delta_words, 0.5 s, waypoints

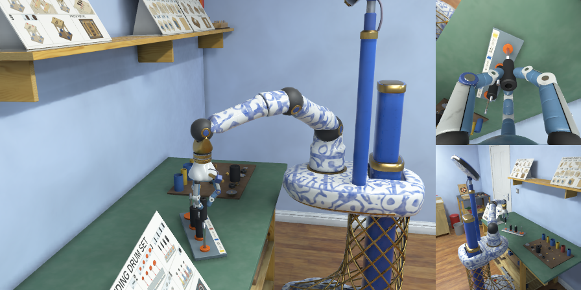R -65 584 1320, -3 100 2, -100 -2 -9, 19, tips 0 -17 146, 16 9 146, -15 9 146. Base. Camera 772, -1 28 96, 100 3 0

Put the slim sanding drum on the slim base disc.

R down 16 tipnear 1 tipright 1 close 15t500514493i483489490m514490492 B500500500
